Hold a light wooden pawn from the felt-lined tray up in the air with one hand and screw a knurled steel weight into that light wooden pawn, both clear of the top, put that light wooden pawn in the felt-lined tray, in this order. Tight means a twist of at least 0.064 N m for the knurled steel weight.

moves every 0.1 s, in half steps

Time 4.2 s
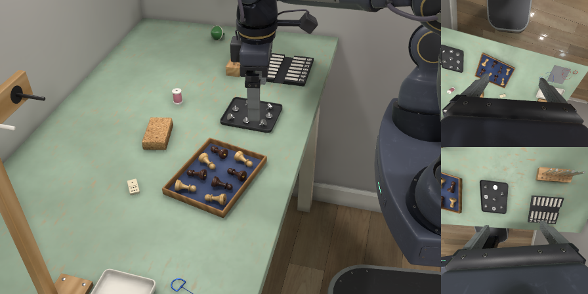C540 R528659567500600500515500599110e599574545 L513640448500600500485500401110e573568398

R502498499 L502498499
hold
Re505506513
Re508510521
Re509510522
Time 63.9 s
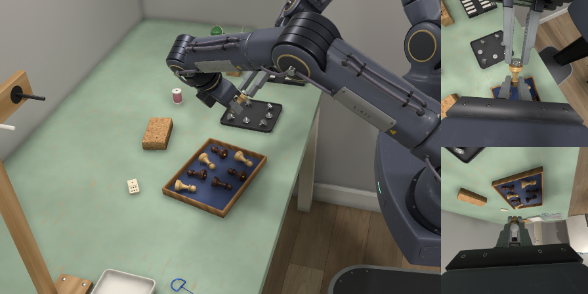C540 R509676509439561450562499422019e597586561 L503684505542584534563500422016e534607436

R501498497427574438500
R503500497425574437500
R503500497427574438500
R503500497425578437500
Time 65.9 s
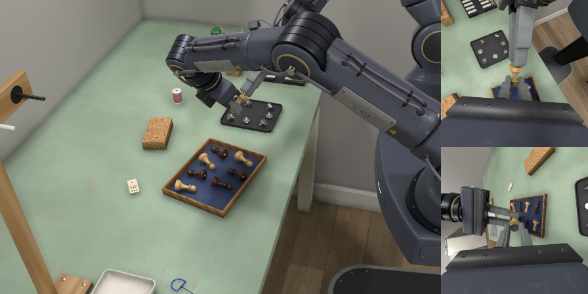C540 R509676509439559448531579553019e589576543 L503684504542584534563500422016e534606436

R501498497449552457500
R501498497476524481500
hold
hold
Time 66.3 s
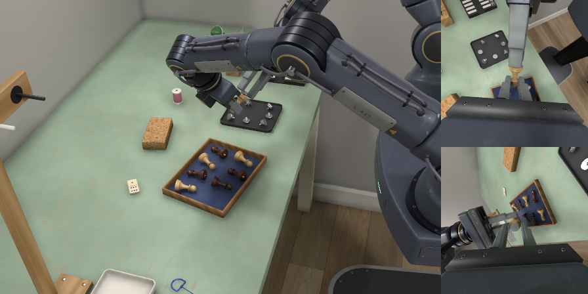C540 R509676509438559448556579523029e588576543 L503684504542584534563500422016e534606436

hold
R502498499531468525500
R502498499562438551500
R501500497575426561500
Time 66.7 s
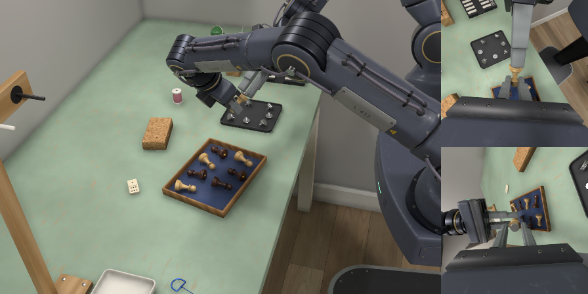C540 R508676509439559447534580550029e588576543 L503684504542584534563500422016e534606436

R503500497575424563500
R503498497575424563500
R504498499575424563500
R503498497575426561500
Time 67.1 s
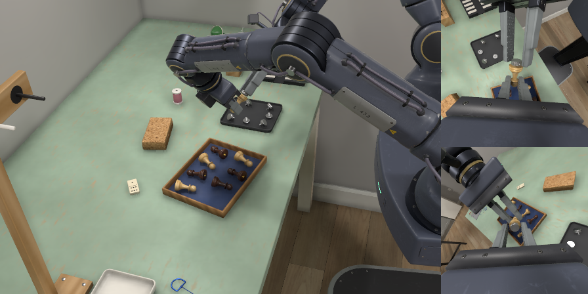C540 R509676509441560446464540584029e589577544 L503684504542584534563500422016e534606436

R501500497575424563500
R501500497576424565500e506506515
R502500499575424563500
R504498499575424563500
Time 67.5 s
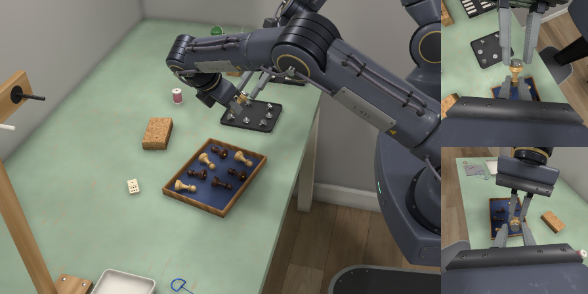C540 R509676509442562447421471554029e590578547 L503684504542584534563500422016e534607436

R502498499575426563500
R502500499575424563500
R502498499575424563500
R501498497575426561500
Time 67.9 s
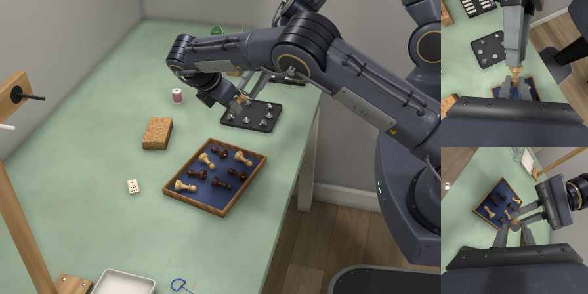C540 R509676509442563449436426482029e591578549 L503684504542584534563500422016e534607436

R501498497575424563500
R501498497575424563500e508514527
R502500499573426562500
R502500499575424563500
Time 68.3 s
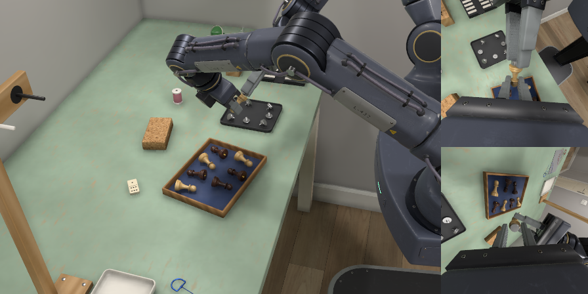C540 R509676509440563450498437423029e594581553 L503684504542584534563500422016e534606436

R501498497575424563500
R501496497575424563500
R501498497575424563500
R501498497575424563500
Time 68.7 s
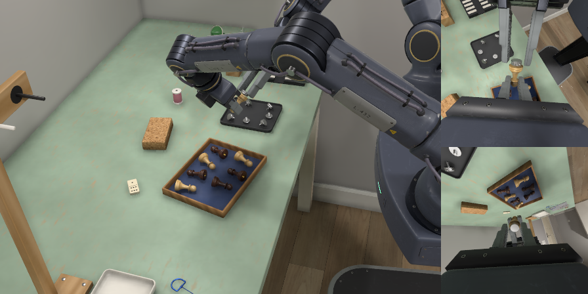C540 R509676509439562451561498421029e596585560 L503684504542584534563500422016e534606436

R501498497573424562500
R503498497573426562500
R501498497573426562500
R501498497573426562500
